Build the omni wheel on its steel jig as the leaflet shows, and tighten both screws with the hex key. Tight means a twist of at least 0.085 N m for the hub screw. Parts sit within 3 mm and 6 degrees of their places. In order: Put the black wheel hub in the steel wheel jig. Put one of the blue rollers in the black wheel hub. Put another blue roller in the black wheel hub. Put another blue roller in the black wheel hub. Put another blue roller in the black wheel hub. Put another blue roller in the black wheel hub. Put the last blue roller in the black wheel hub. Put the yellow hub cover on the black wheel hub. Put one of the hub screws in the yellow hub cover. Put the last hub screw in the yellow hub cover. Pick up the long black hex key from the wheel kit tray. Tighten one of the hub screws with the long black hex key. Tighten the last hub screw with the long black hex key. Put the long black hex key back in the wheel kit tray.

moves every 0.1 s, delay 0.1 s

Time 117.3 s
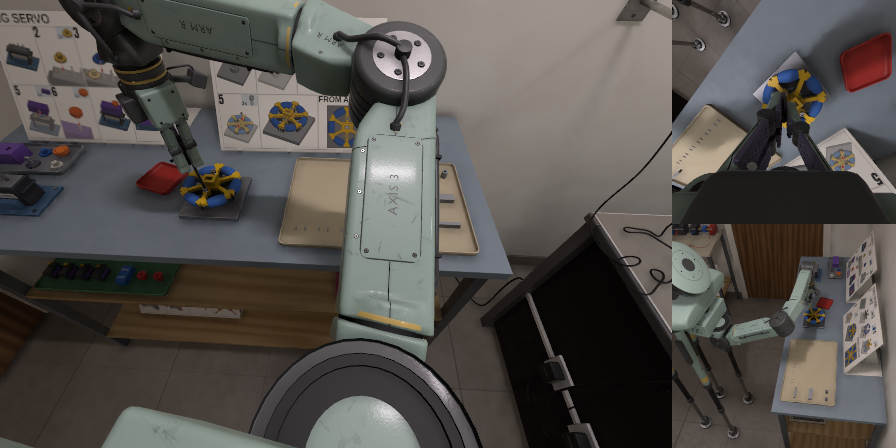C553 R427588350500600500443500582003e512539323

R500500500
hold
hold
R500496500500495500500
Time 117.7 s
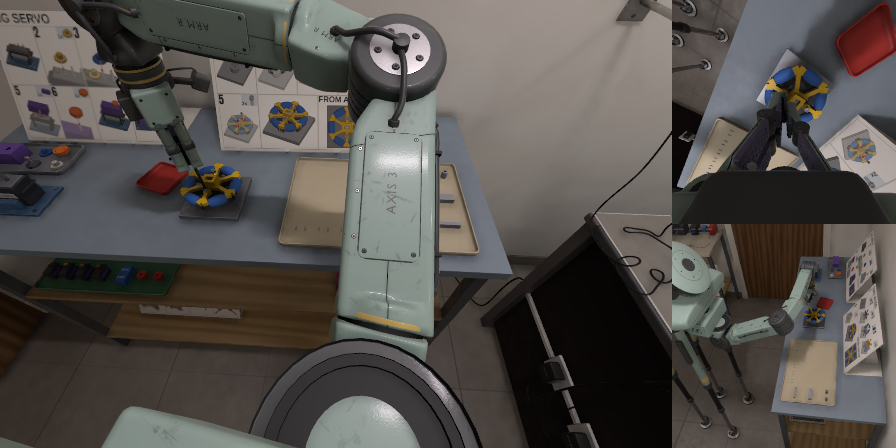C553 R427588350500600500448501586003e512538323

R500493500500487500500
R501494499500468500500
R502498498500450500500
R503500499500442500500
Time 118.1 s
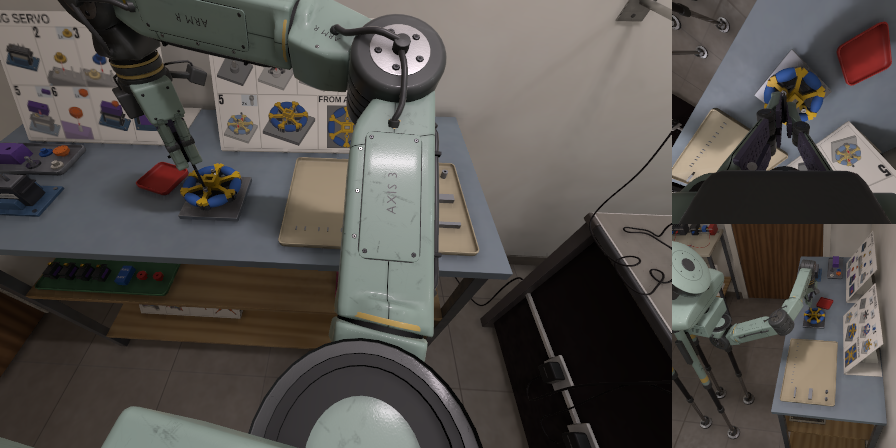C553 R427586350500600500424500565003e512541324

R503500499500440500500e502519508
R503500500500439500500
R502501500500439500500
R502501501500439500500
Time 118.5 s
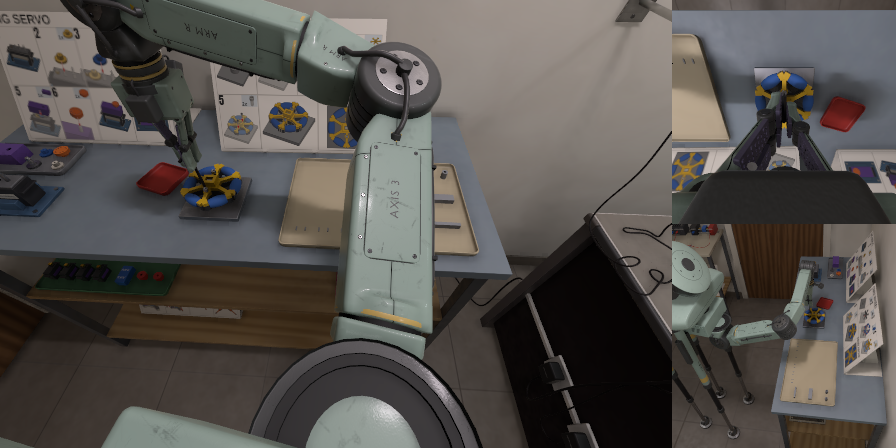C553 R428586349500600500401500484003e512548327

R502500501500439500500e501501500
R502500502500440499500
R502499502500439500500
R501500503500439500500e502498499
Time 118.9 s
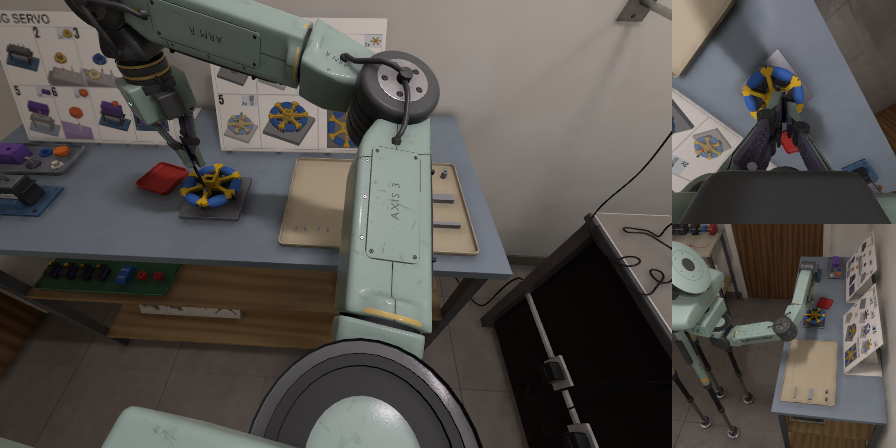C553 R429586350500600500458500409003e512550327

R501501503500438500500
R500500503500439500500e500500500
R499500503500438500500e500497499
R498500503500439500500
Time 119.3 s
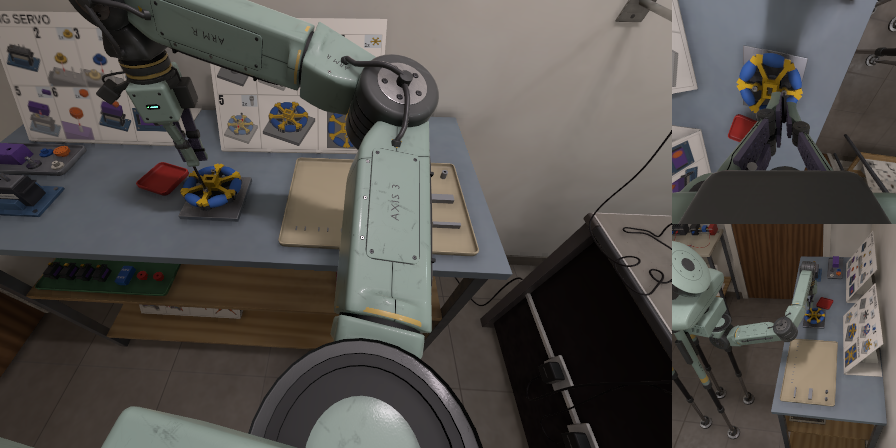C553 R429586351500600500533500406003e513549327

R498500501500439500500e497502501
R498501501500440500500e497498500
R498500501500439500500
R497499501500439500500e495503502
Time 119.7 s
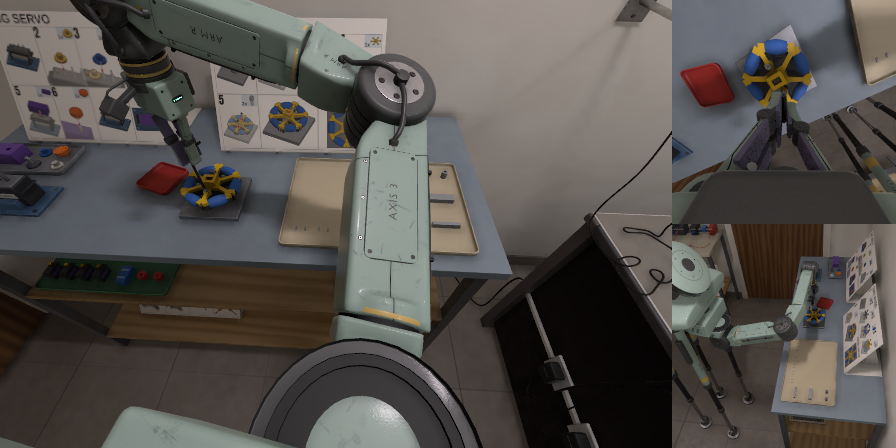C553 R428586352500600500597500476003e512549327

R497500500500439500500e498497499
R497501499500438500500
R498500498500438500500
R498500498500439500500
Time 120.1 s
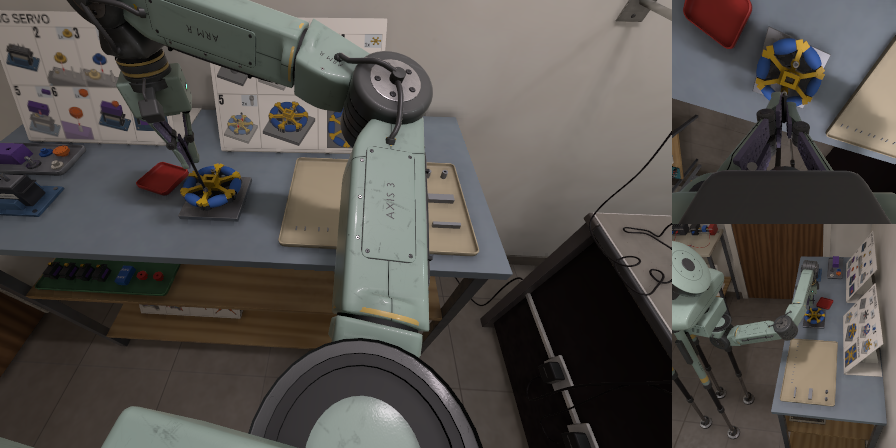C553 R427586352500600500586500550003e510550328

R498500498500444500500
R499500499500463500500
R500500500500485500500
R500500500
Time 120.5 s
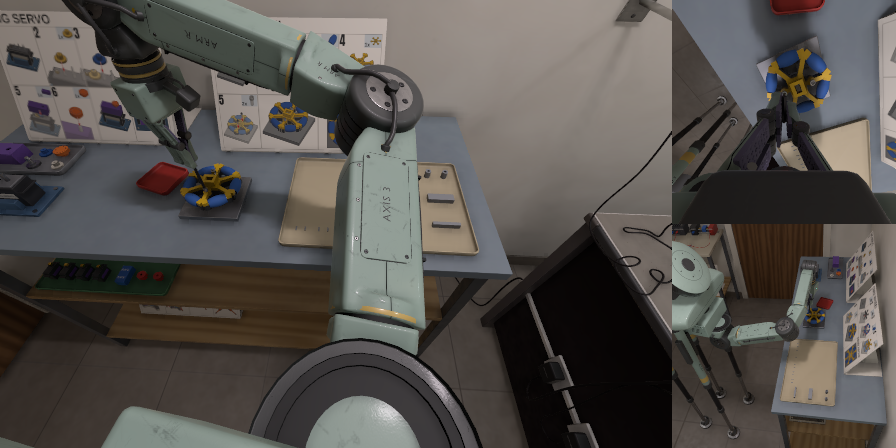C553 R427586351500600499539501592003e509553329

hold
hold
R500502500500501500500
R500503501500503500500
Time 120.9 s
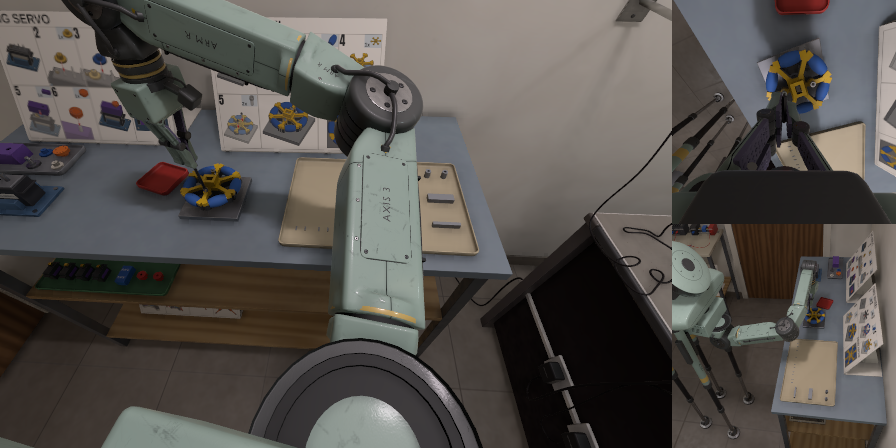C553 R427586351500600500538500592003e509553329

R501504501500505500500
R501503501500509500500
R501502501500527500500
R501501501500548500500
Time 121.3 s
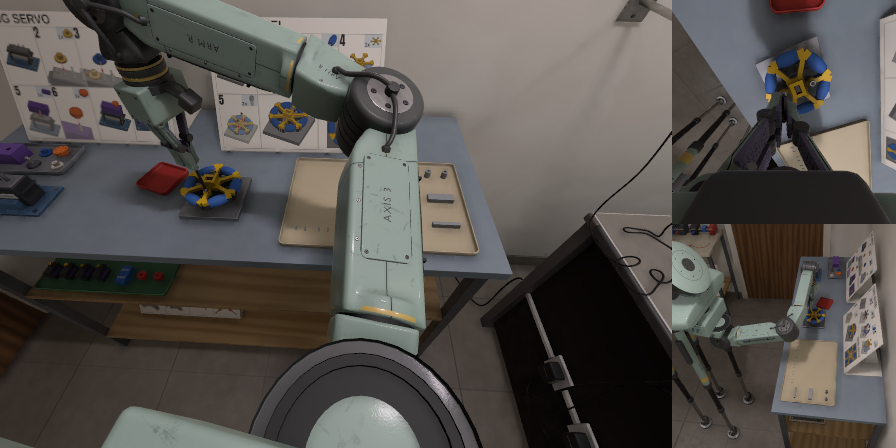C553 R427588351500600500549501587003e510553328

R502501501500558500500
R502500501500560500500
R503500501500561500500
R503500500500561500500
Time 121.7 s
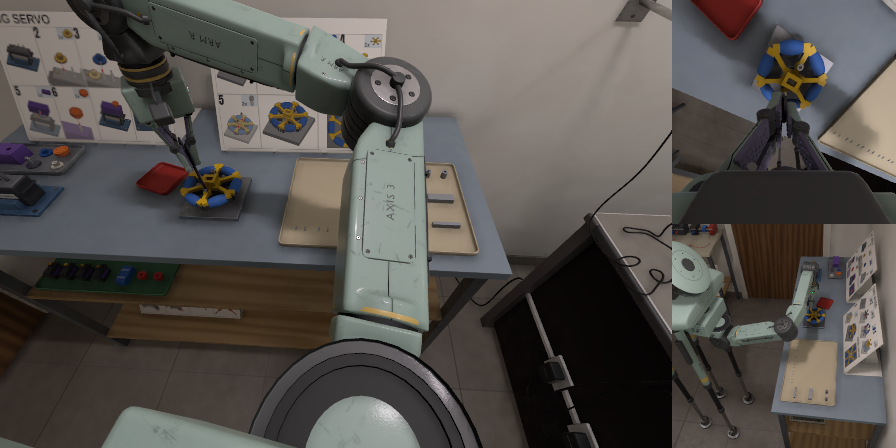C553 R428588352500600500597500524003e512548327

R503500500500562500500
R503500499500562500500
R502500499500560500500e503481492
R502500498500561500500
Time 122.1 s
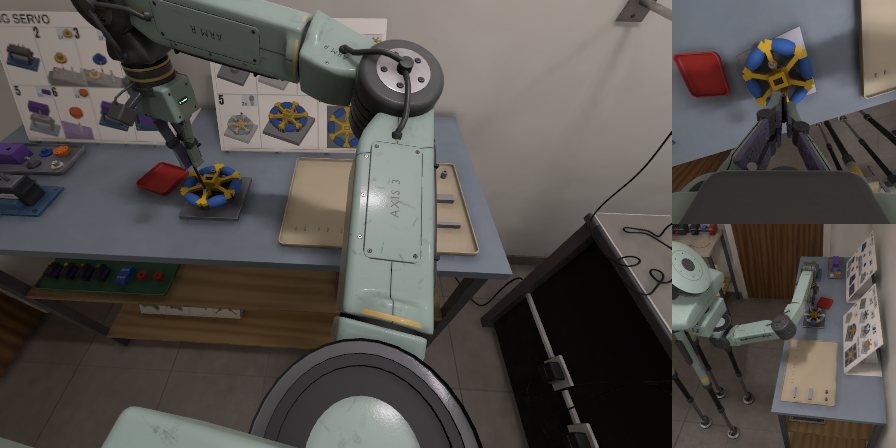C553 R429588352499600500579501439003e514542324

R502500498500560500500e502495498
R501500497500561500500
R500500497500561500500e500504502
R500500497500562499500
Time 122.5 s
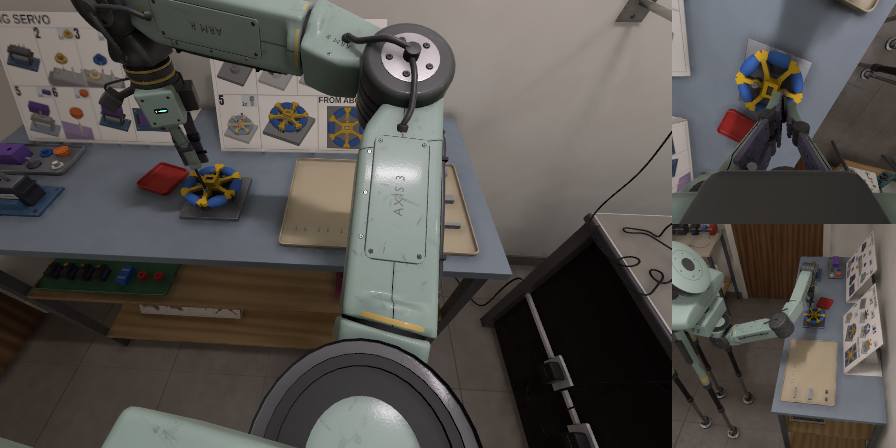C553 R429588351500600500504500400003e514540323

R499500498500560500500e499503501
R499500498500558500500e499502501
R499500498500544500500
R499500499500530500500
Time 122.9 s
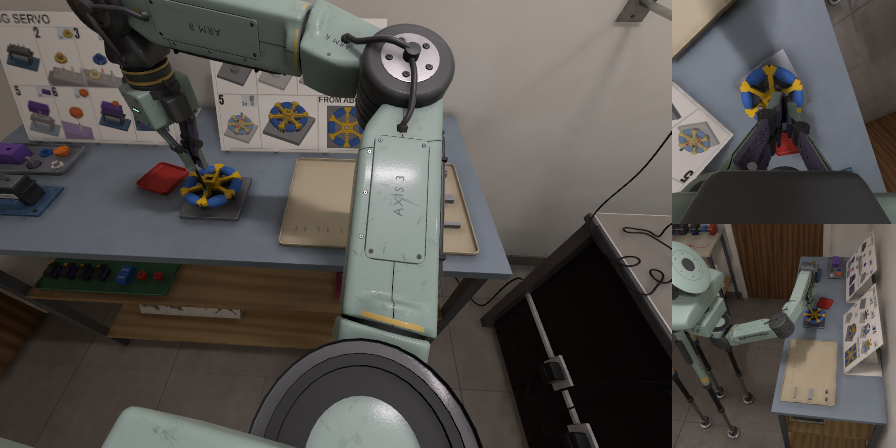C553 R429588350500600500428500430003e514540323

R499500499500522500500e499498499
R499500500500520500500e499506503
R499500500500520500500
R499500500500520500500e499501501
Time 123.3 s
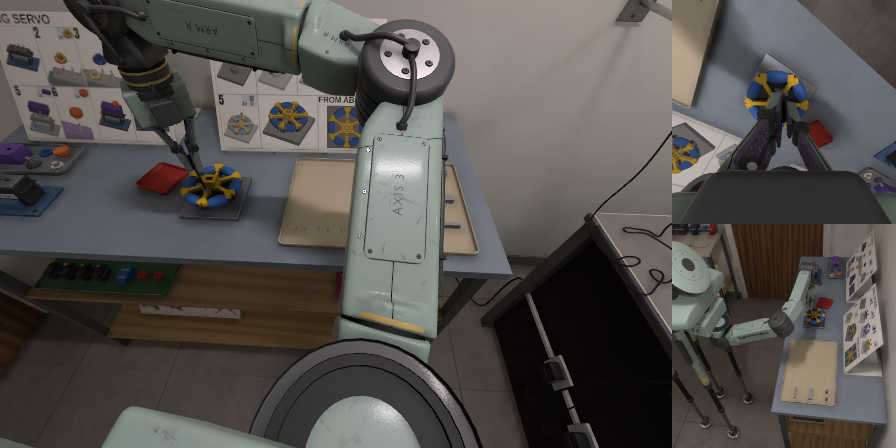C553 R429588349500600500410500457003e514541324

R499500500500520500500
R499500500500520500500
R499500500500521500500
R499500500501520500500e499500500
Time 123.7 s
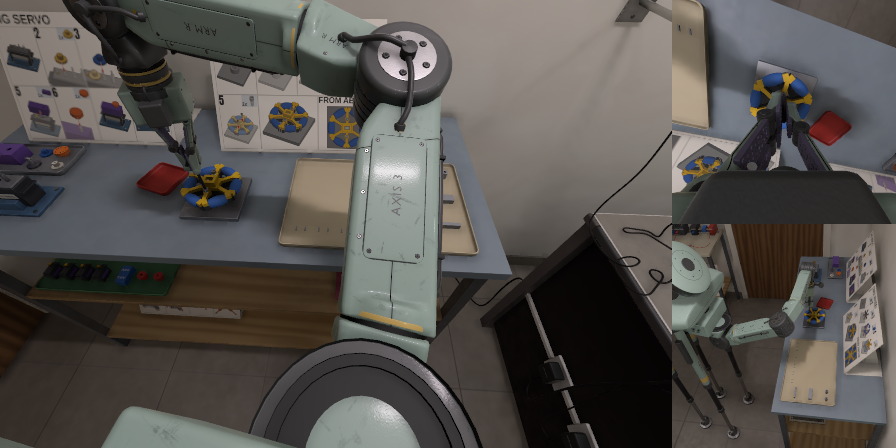C553 R428588349500600500401500489003e513539323

R499500500501520500500e499507503
R499500500500522500500
R499500501500536500500
R498500501500551500500e498499500
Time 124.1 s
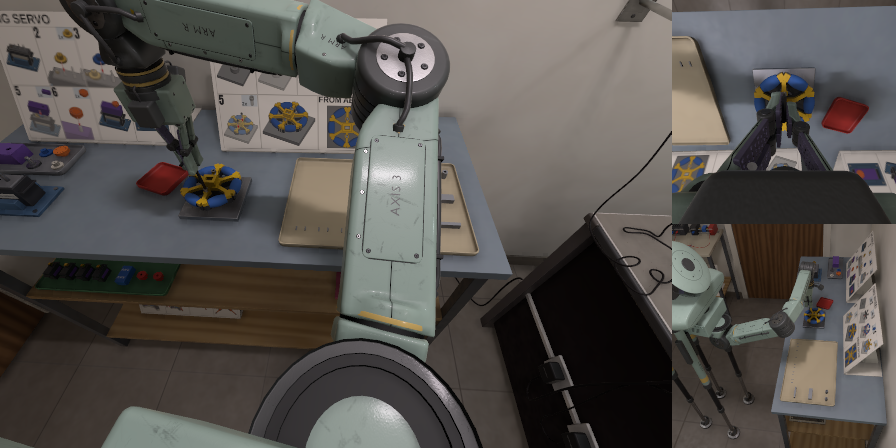C553 R428588349500600500402500517003e513540323

R498500501500560500500e496502502
R498500502500557500500e497501501
R499500501500538500500
hold
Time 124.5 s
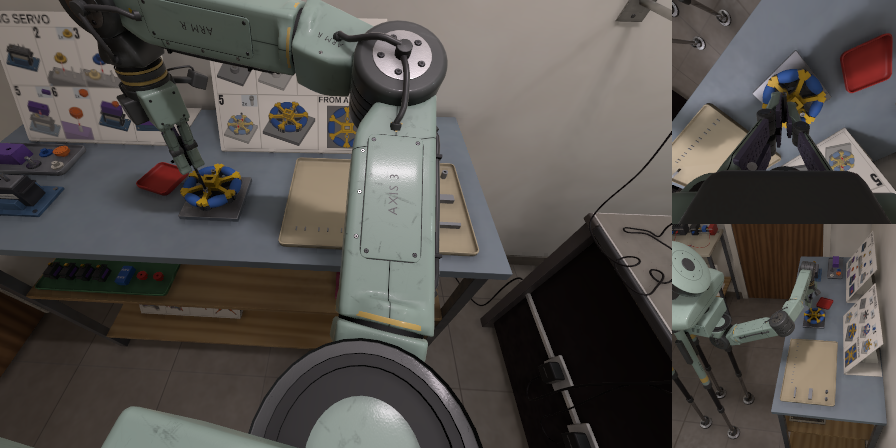C553 R427588350500600500443500582003e512540323

R500500500500503500500
hold
hold
R500496500500495499500
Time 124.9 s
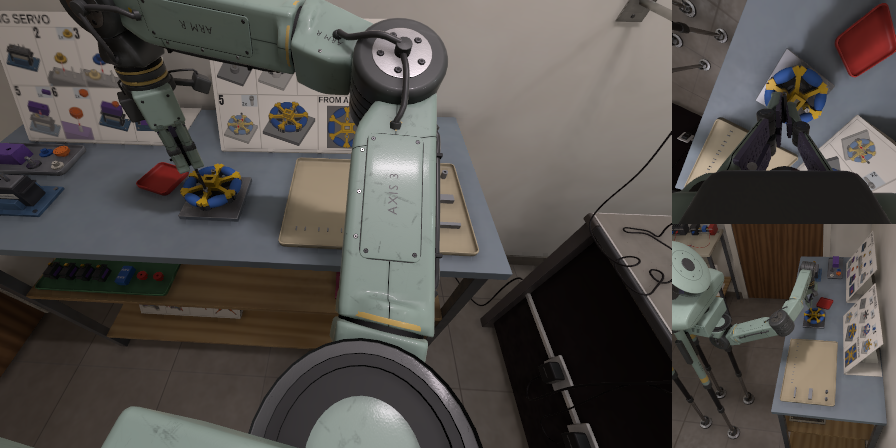C553 R427588350500600500448500585003e512540323

R500493499500487499500
R501494498500468500500e500509504
R502498498500451500500
R503501499500442500500
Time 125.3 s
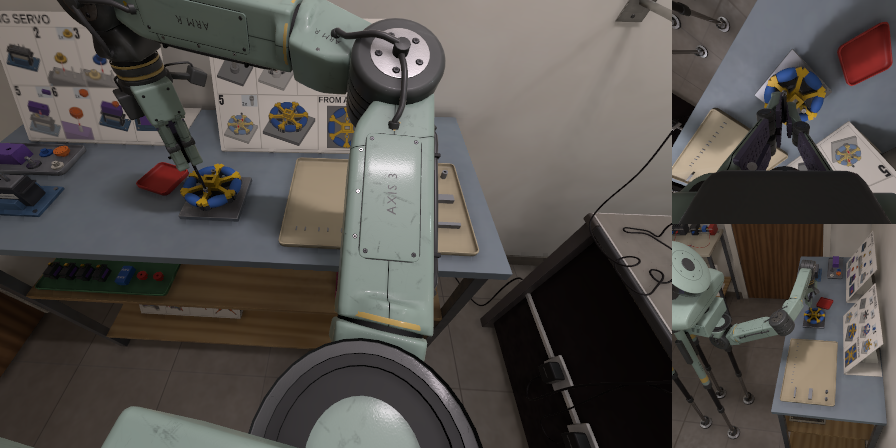C553 R427586349500600500417500556003e512542325

R502500499500440500500
R503500500500440500500
R503500500500438500500
R503501501500440500500
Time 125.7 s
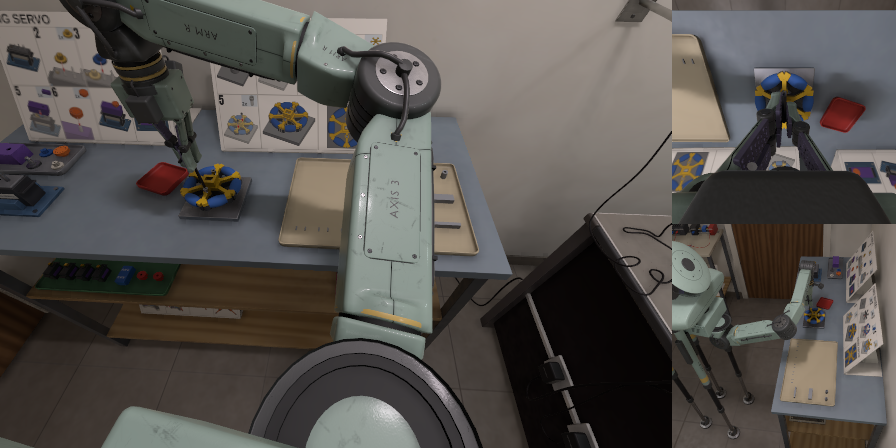C553 R428586349500600500401500483003e513548327

R502500501500440500500e500502501
R502500502500439499500
R502500503500439499500e501498499
R501501503500440500500e501498499
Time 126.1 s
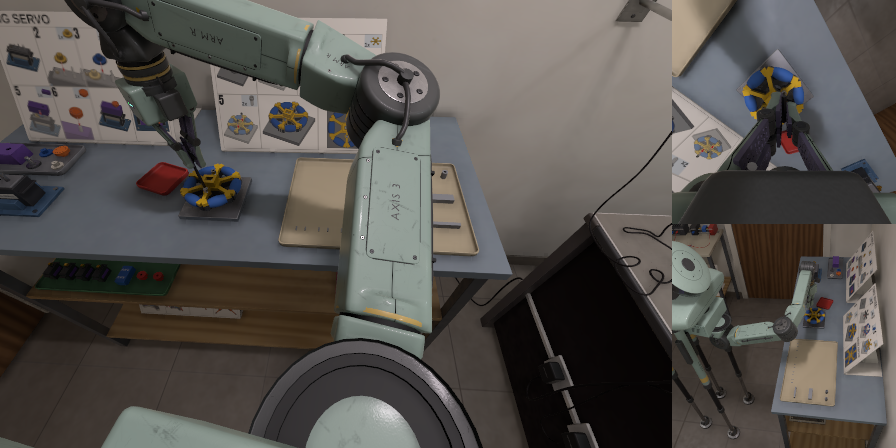C553 R429586350500600500459501409003e513549327

R500500503500439500500
R500499503500438500500e500499500
R499500503499438500500e500497499
R499500502500440500500
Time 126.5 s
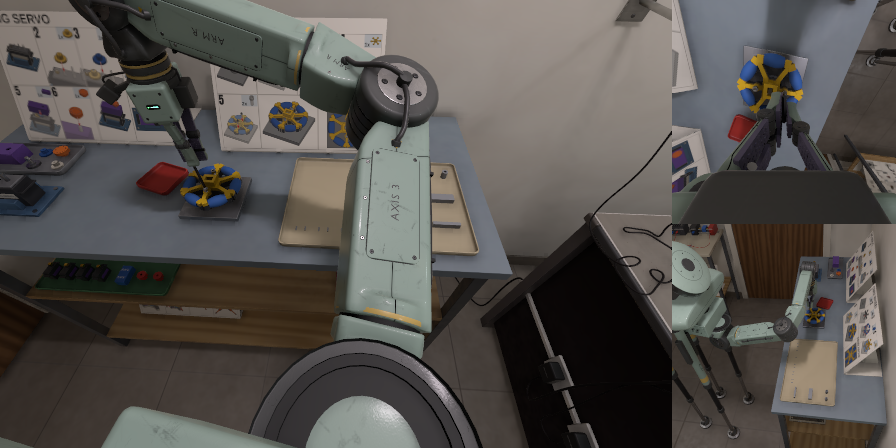C553 R429586351500600500533500406003e513549327

R498501502500439500500e498499500
R497500502500439500500
R497499501500439500500
R497500500500438500500e497499500
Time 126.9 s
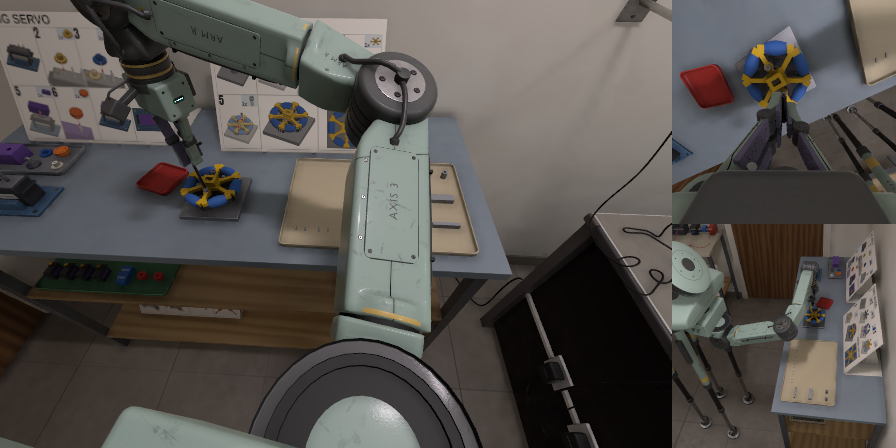C553 R428586352500600500597500475003e511550328

R498501500500438500500e499494498
R498500499500439500500
R497500499500439500500
R497500498500440500500e496505502
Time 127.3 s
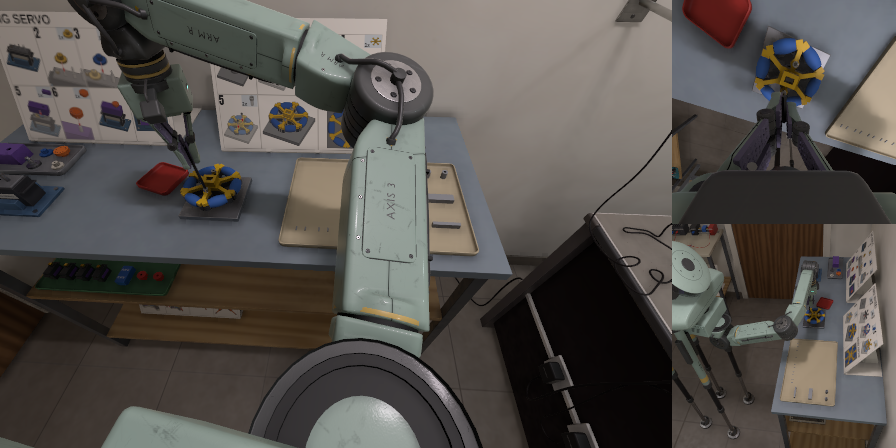C553 R427586352500600500580500560003e510551328

R498500498500444500500e499497499
R499499498500464500500
R500500499500486500500
R500501500
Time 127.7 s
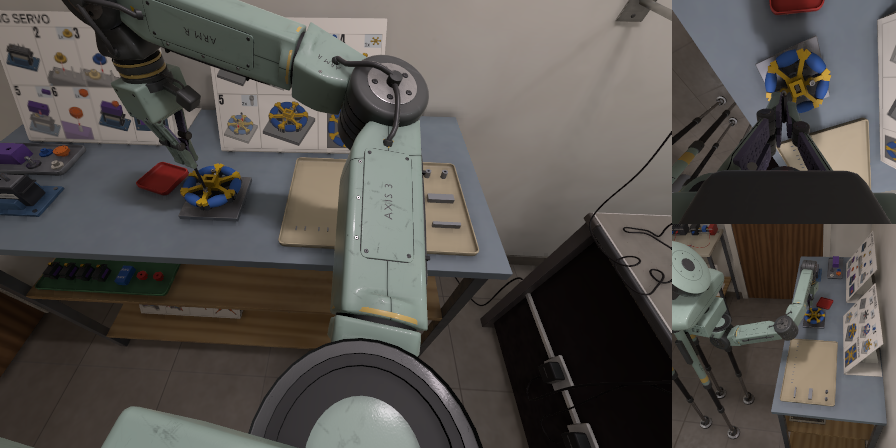C553 R427586351500600500539500592003e510550328

hold
hold
R500502500500501500500
R499504501500503500500
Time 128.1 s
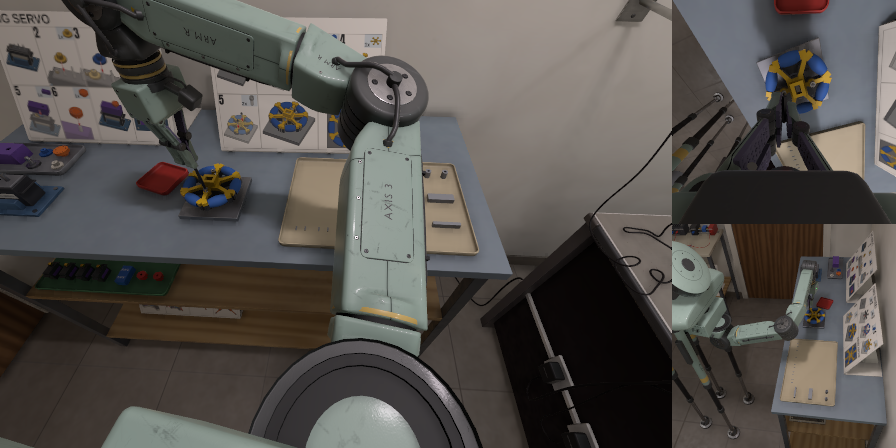C553 R427587351500600500539500592003e510550328

R499504501500504500500
R500503500500509500500
R501502501500528500500
R502501502500548500500
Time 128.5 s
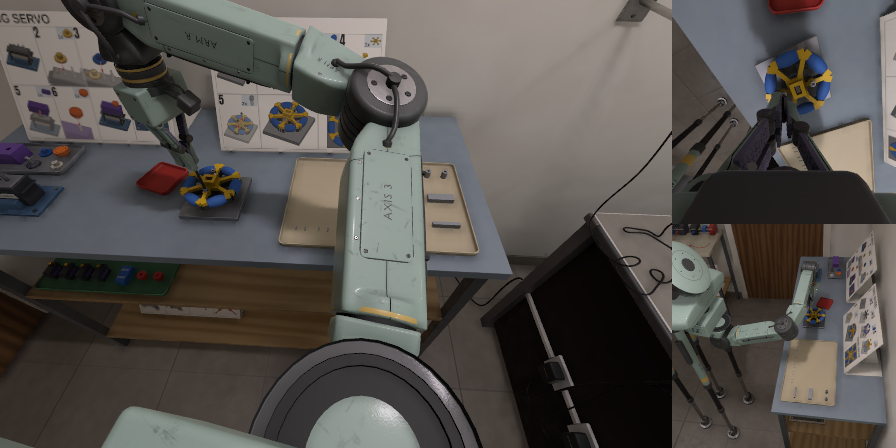C553 R427588352500600500563500577003e510550327

R503500502500559500500
R503500502500560500500
R503500501500561500500
R503500501500561500500e504482493
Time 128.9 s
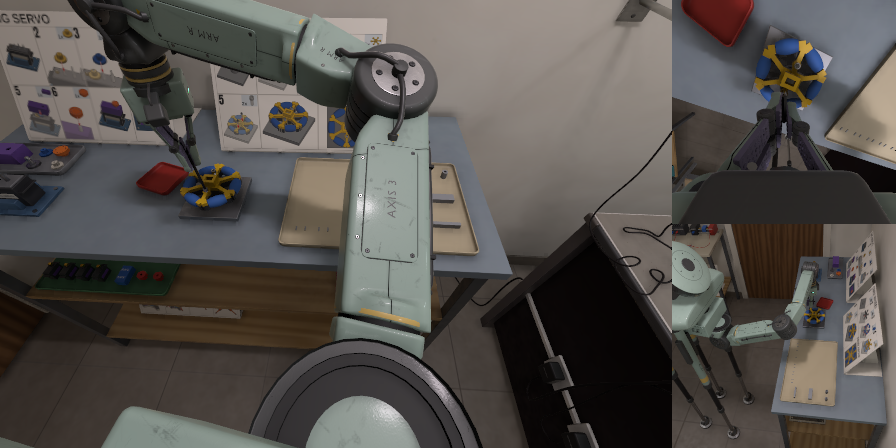C553 R428588352499600500599501513003e512545326

R503500500501561500500
R503500499501561499500e503492496
R503500498501562499500e503498498
R503500498500562500500e503502500
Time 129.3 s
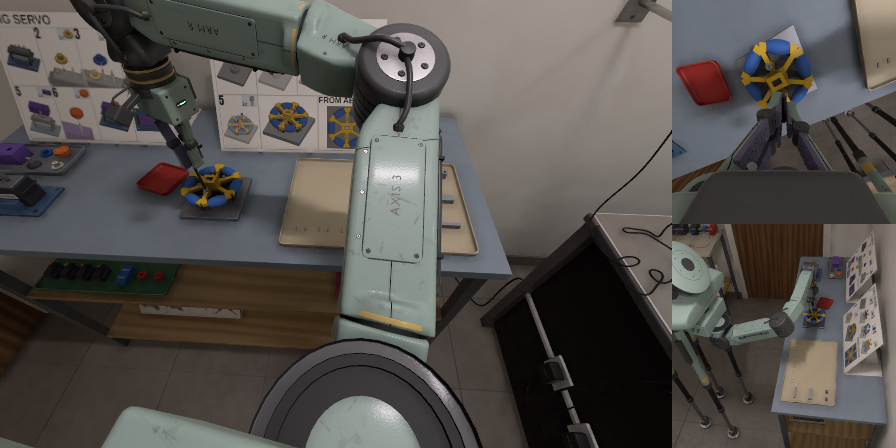C553 R429588351500600500564500423003e514541324

R502500498500560500500e503499499
R501500498500560500500e502498499
R500500497500562500500e501500500
R500500497500561500500
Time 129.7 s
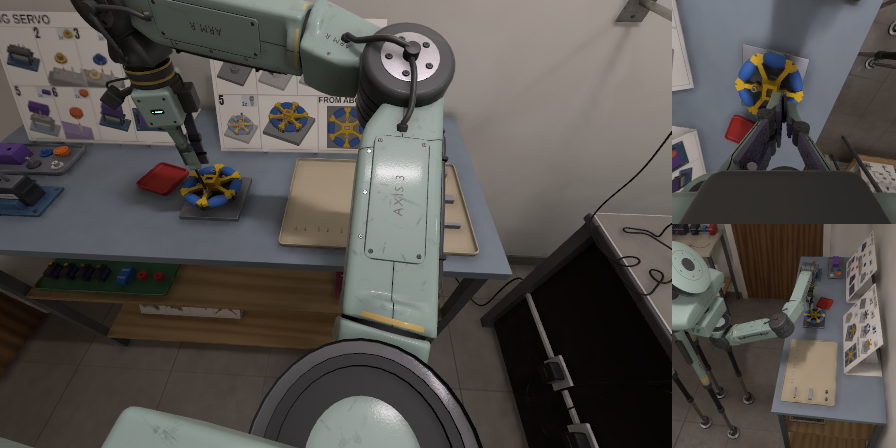C553 R429588351500600500493500400003e514541324

R499500497500560500500e499502501
R498500497500558500500
R498500498500545499500
R499500499500530500500e498497499
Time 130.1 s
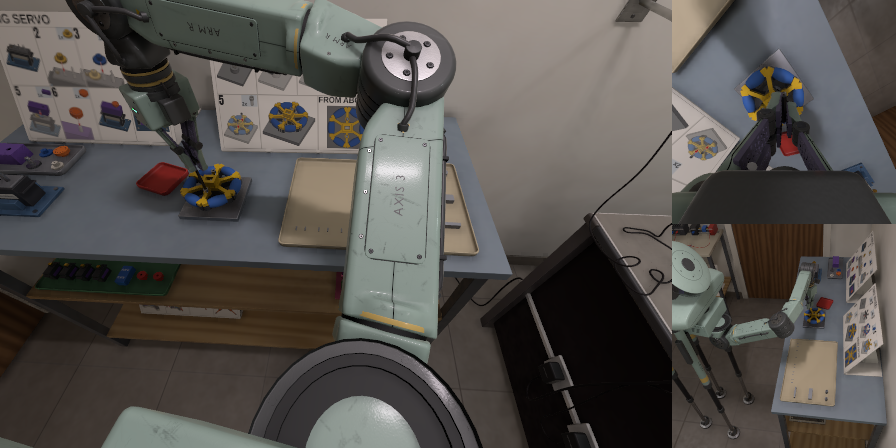C553 R429588349500600500425500434003e514539323

R499500499500522500500e500507503
R499500500500520500500e500509504
R499500500500520500500
R499500499500523500500
